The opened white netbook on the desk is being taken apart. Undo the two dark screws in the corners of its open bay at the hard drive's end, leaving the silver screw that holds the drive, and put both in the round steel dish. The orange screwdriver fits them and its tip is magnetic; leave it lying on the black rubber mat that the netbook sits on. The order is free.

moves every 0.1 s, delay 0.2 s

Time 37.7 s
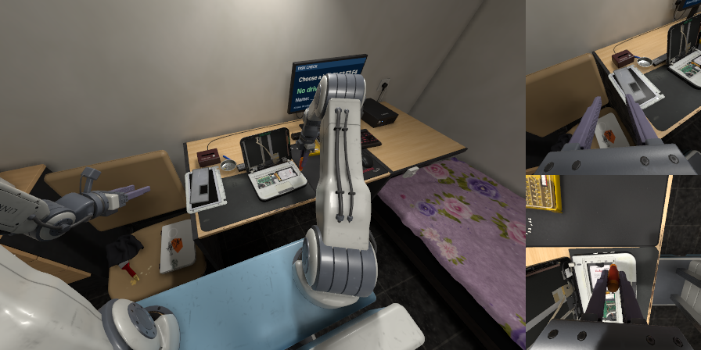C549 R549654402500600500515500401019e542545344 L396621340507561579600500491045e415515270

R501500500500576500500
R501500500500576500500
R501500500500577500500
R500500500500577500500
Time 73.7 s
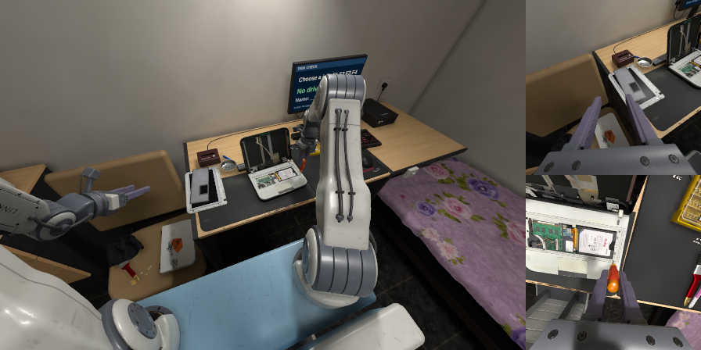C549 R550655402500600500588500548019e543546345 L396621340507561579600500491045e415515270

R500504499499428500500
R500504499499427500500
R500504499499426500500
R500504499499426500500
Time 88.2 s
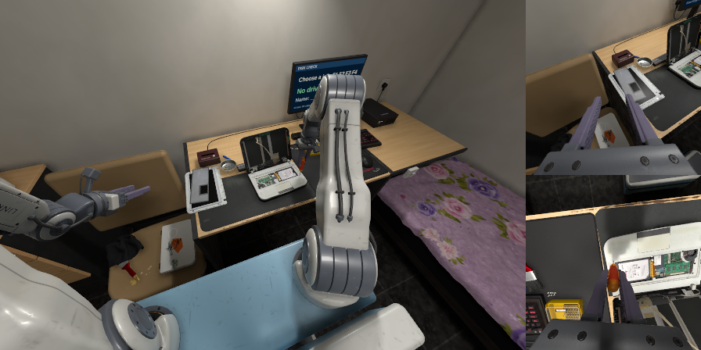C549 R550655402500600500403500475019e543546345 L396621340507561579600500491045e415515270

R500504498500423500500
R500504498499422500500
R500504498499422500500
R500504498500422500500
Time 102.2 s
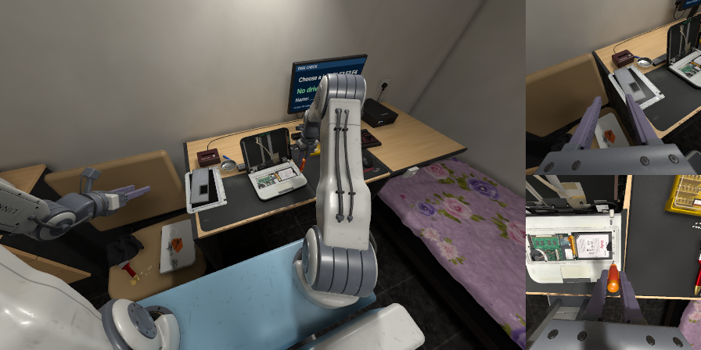C549 R550655402500600501596500529019e543545345 L396621340507561579600500491045e415515270

R500504499499478500500
R500504499499455500500
R500504499499436500500
R500504499500428500500
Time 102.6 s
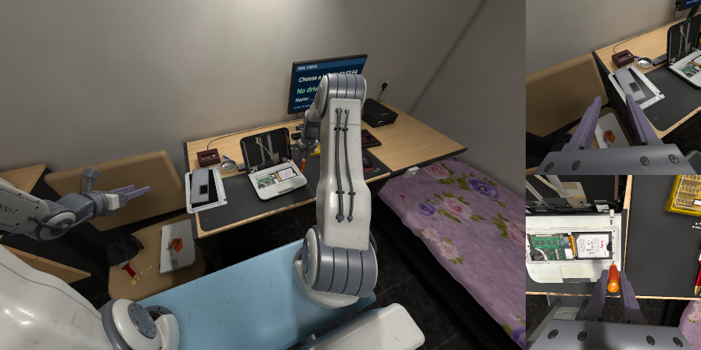C549 R550655402500600501595500532019e543545345 L396621340507561579600500491045e415515270

R500504499500426500500
R500504499500425500500
R500504499499424500500
R500504499499424500500
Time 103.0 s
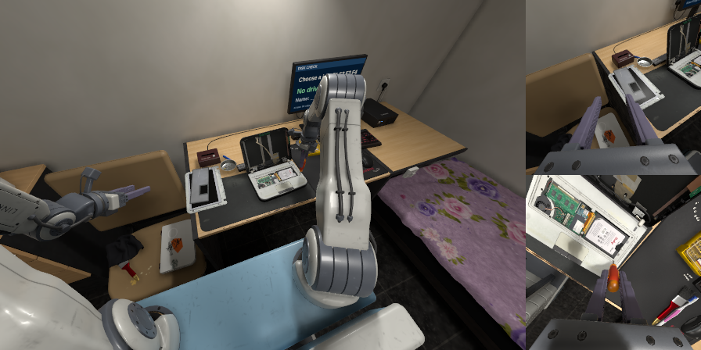C549 R550655402500600500552499586019e543545345 L396621340507561579600500491045e415515270

R500504499499424500500
R500504499499424500500
R500504499499424500500
R499504499499424500500
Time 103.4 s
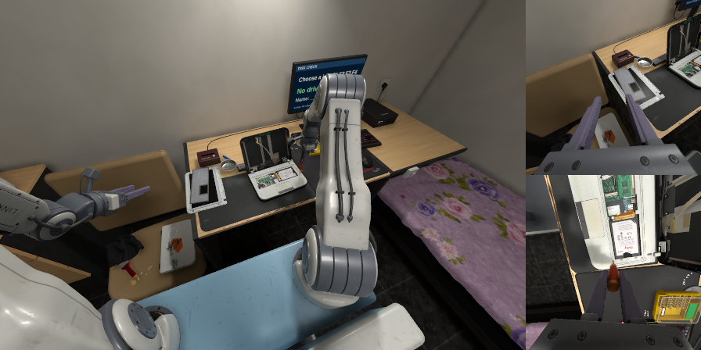C549 R550655402500600501475499597019e543545345 L396621340507561579600500491045e415515270

R499504499499424500500
R499504499499424500500
R499504498499424500500
R499504498499424500500
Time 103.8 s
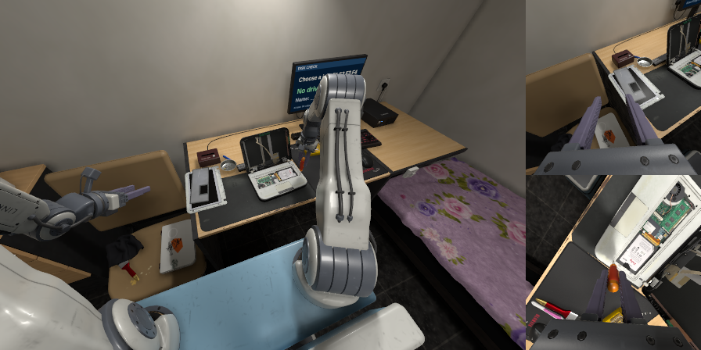C549 R550655402500600501408500540019e543546345 L396621340507561579600500491045e415515270

R499504498499424500500
R500504498499424500500
R500504498499424500500
R500504498499424500500
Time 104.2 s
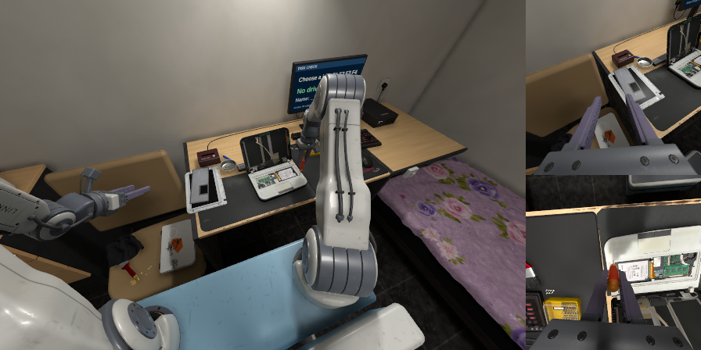C549 R549655402500600501404500471019e543546345 L396621340507561579600500491045e415515270

R500504498499424500500
R500504498499424500500
R500504498500424500500
R500504498500424500500
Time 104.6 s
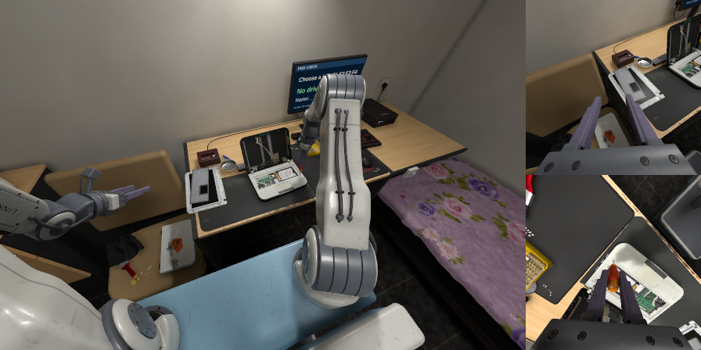C549 R549655402500600501454500411019e543546345 L396621340507561579600500491045e415515270

R500504498500424500500
R500504498500424500500
R501504498500424500500
R501503498500428500500
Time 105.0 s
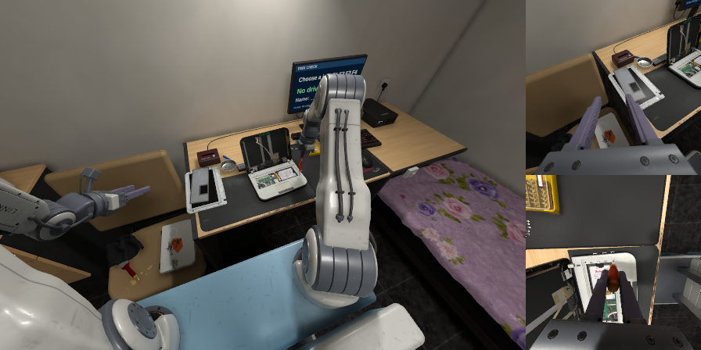C549 R549655402500600500532500405019e543546345 L396621340507561579600500491045e415515270

R501499499500446500500
R501495501500472500500
R500494501500508500500
R500494502500539500500
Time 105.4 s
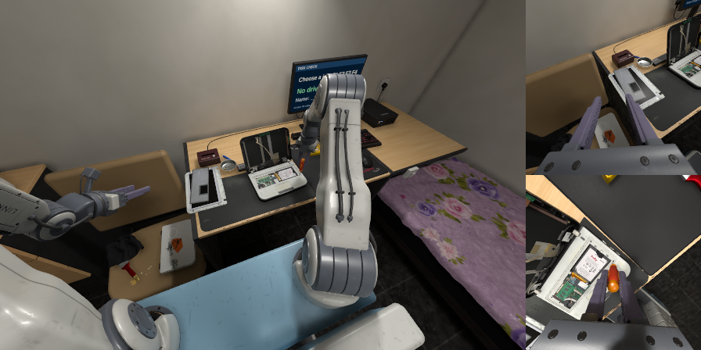C549 R549655402500600500588501453019e543545345 L396621340507561579600500491045e415515270

R500497501500561500500
R500499501500571500500
R500500501500574499500
R500501501500576500500
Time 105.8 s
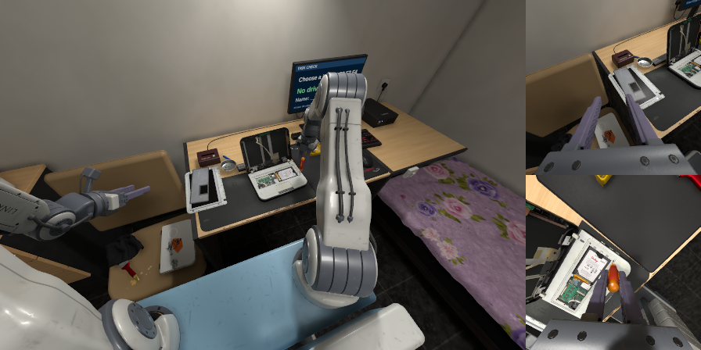C549 R549653402500600500575500434019e543545344 L396621340507561579600500491045e415515270

R500501501500576500500
R500501500500576500500
R500501500500576500500
R500501500499576500500
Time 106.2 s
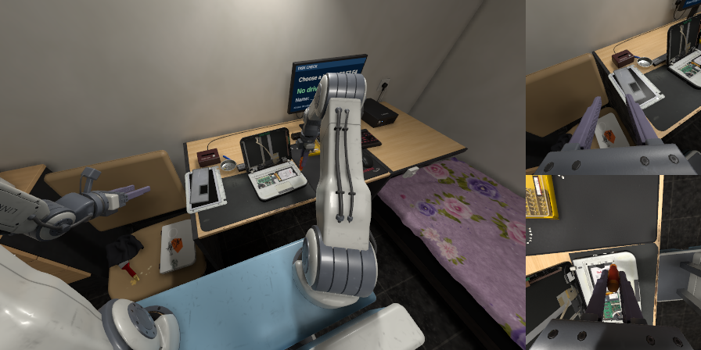C549 R549654402500600500505500400019e542545344 L396621340507561579600500491045e415515270

R500500500500576500500
R501500500500576500500
R501500500500577500500
R501500500500577500500
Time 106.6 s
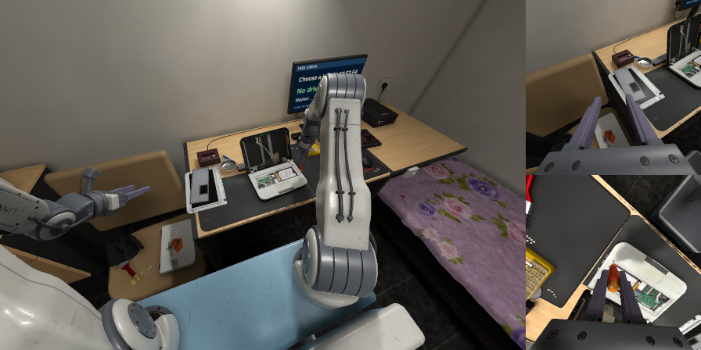C549 R549654402500600500424500435019e542545344 L396621340507561579600500491045e415515270

R501500500500577500500
R500500500500576500500
R500500500500576500500
R500500499500576500500
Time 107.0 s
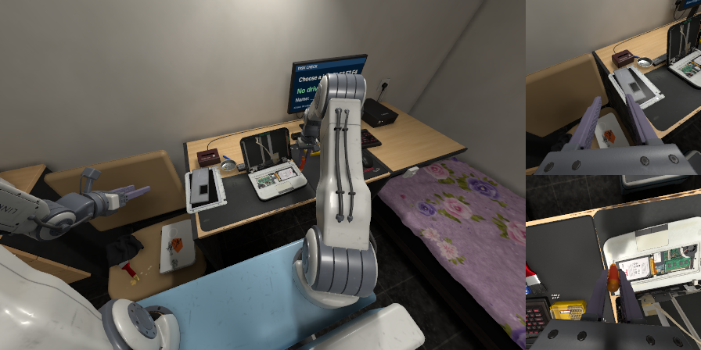C549 R550654402500600500400500501019e543545344 L396621340507561579600500491045e415515270

R500500499500576500500
R500500499500576500500
R500500500500576500500
R500500500500576500500
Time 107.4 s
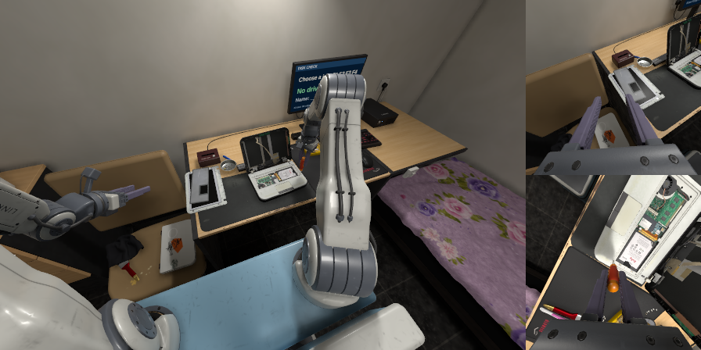C549 R550654402500600500432500573019e543545344 L396621340507561579600500491045e415515270

R500501499500576500500
R500502499500573500500
R500504498500554500500
R500506498500532500500
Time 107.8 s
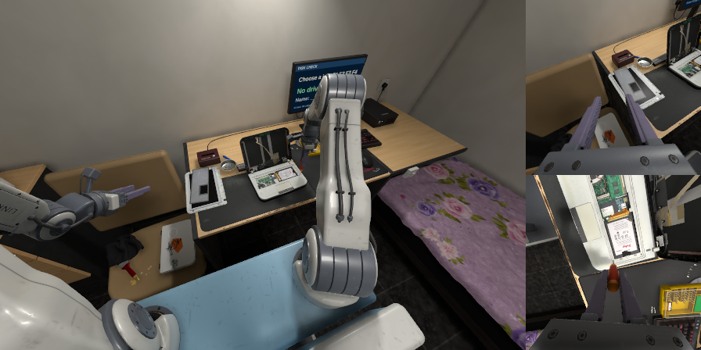C549 R550654402500600500506500600019e543545344 L396621340507561579600500491045e415515270

R500506498
hold
hold
hold
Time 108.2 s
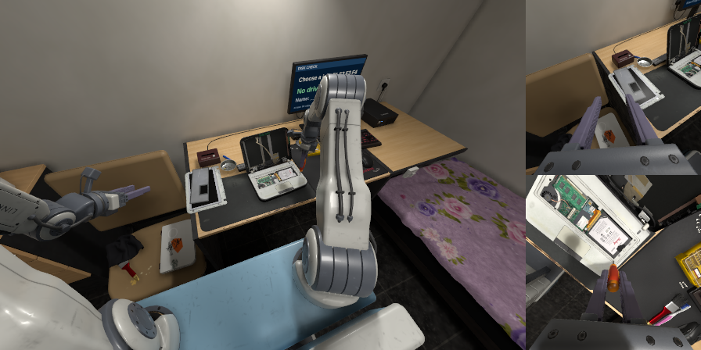C549 R550655402500600500551500586019e543546345 L396621340507561579600500491045e415515270

hold
hold
hold
R500505499500477500500
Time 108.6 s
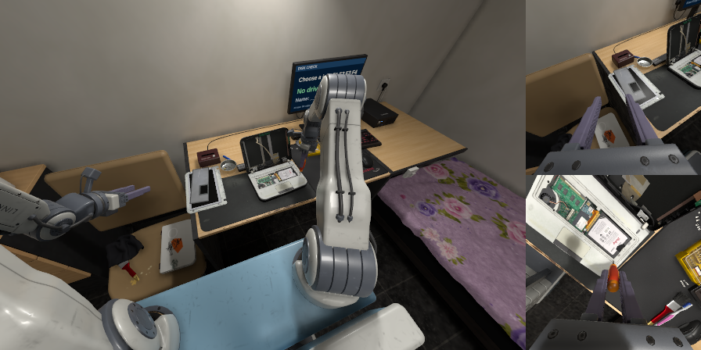C549 R550655402500600500552500585019e543546345 L396621340507561579600500491045e415515270

R500504499500454500500
R500504499500435500500
R500504499499427500500
R499504499499424500500
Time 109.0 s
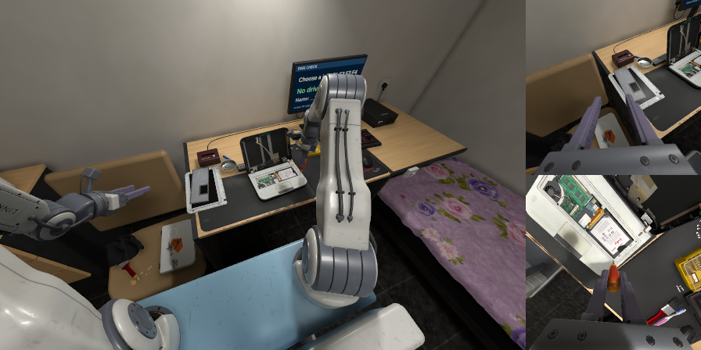C549 R550655402500600501537500593019e543545345 L396621340507561579600500491045e415515270

R499504499499423500500
R499504499499422500500
R499504499499422500500
R499504498499422500500
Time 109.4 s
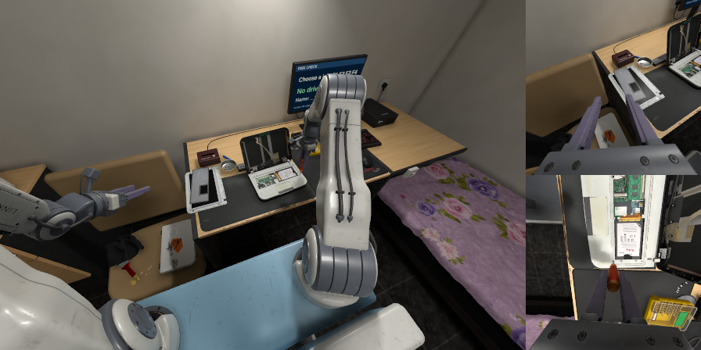C549 R550655402500600501462499592019e543546345 L396621340507561579600500491045e415515270

R499504498499422500500
R499504498499422500500
R499504498499422500500
R499504498499422500500
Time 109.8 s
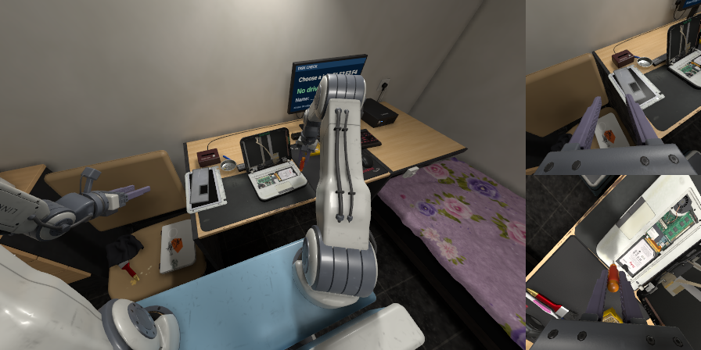C549 R550655402500600501406500535019e543546345 L396621340507561579600500491045e415515270

R499504498499423500500
R500504498499423500500
R500504498499422500500
R500504498499422500500
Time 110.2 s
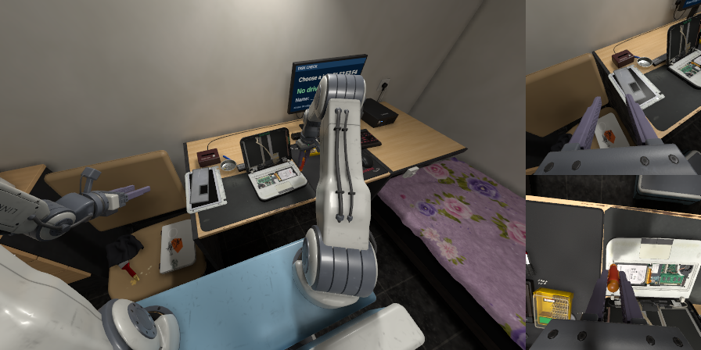C549 R549655402500600501410500456019e543546345 L396621340507561579600500491045e415515270

R500504498500422500500
R500504498500422500500
R500504497500422500500
R500504498500422499500
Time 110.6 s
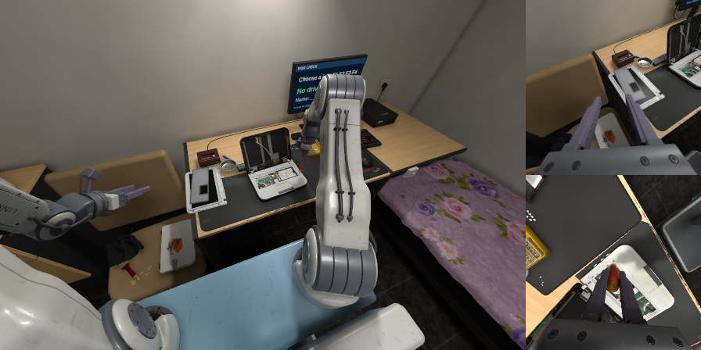C549 R549655402500600500470500404019e543546345 L396621340507561579600500491045e415515270

R500504498500423499500
R500504498500423499500
R501504498499426500500
R501499500499445500500
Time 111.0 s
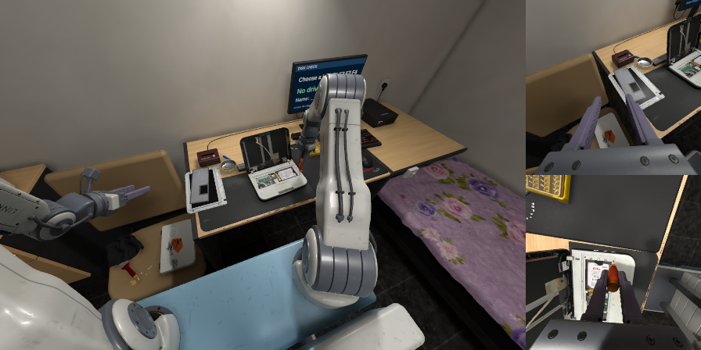C549 R549655402500600501549501413019e542545345 L396621340507561579600500491045e415515270

R501495501499470500500
R501494501500508500500
R500494501500539500500
R500497501500561500500
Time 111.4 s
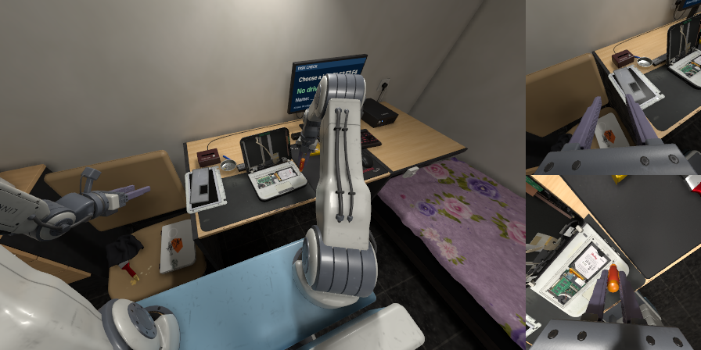C549 R549655402500600500591500459019e542545345 L396621340507561579600500491045e415515270

R500500501500570500500
R500501501500574500500
R500501501500575500500
R500501500500576500500
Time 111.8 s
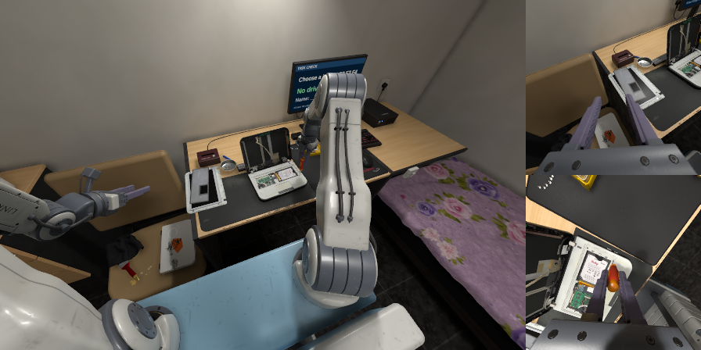C549 R549653402500600500553500415019e543545344 L396621340507561579600500491045e415515270

R500501500500576499500
R500501500500577499500
R500500501500576499500
R500500501500576500500
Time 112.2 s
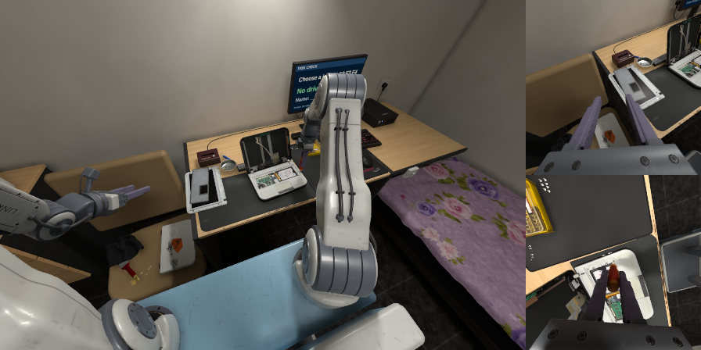C549 R550654402500600500485500401019e543545344 L396621340507561579600500491045e415515270

R500500500500576500500
R501500500500576500500
R501500500500577500500
R501500500500577500500
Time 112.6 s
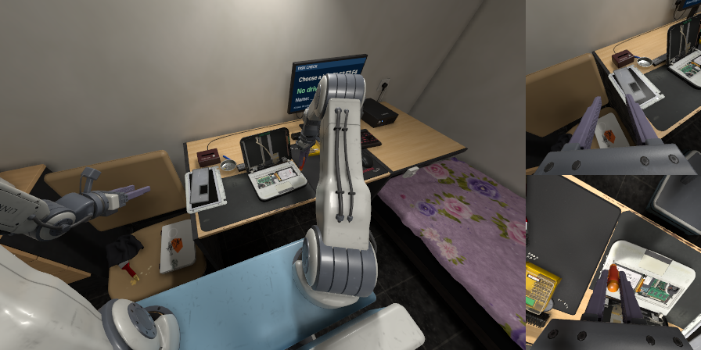C549 R549654402500600500418500443019e542545345 L396621340507561579600500491045e415515270

R501500499500577500500
R500500499500576500500
R500500499500576500500
R500499500500576500500
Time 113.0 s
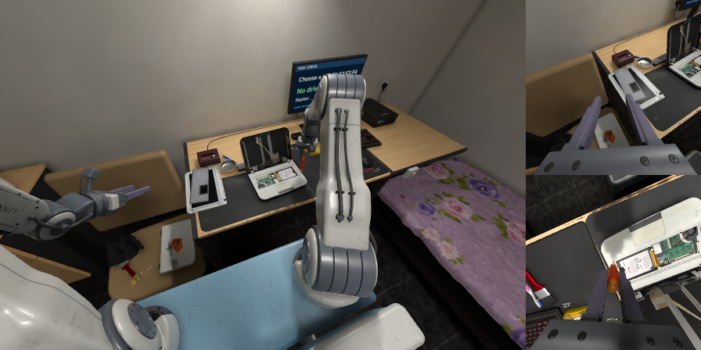C549 R550654402500600500405500531019e543545345 L396621340507561579600500491045e415515270

R500500500500576500500
R500500500500576500500
R500501499500576500500
R500501499500576500500
